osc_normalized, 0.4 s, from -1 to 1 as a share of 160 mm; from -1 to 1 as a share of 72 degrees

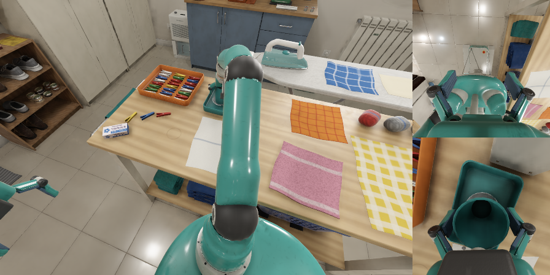R 262 -784 60, 11 -32 -94, -94 -33 0, 96. L 438 -32 268, 0 0 -100, 0 -100 0, 96. Camera 86 -70 641, 21 -57 -80, -94 -34 0

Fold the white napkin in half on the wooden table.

[-0.019, 0.060, 0.173, 0.000, 0.000, 0.000, -0.99, 0.000, 0.000, 0.000, 0.000, 0.000, 0.000, -1.00]
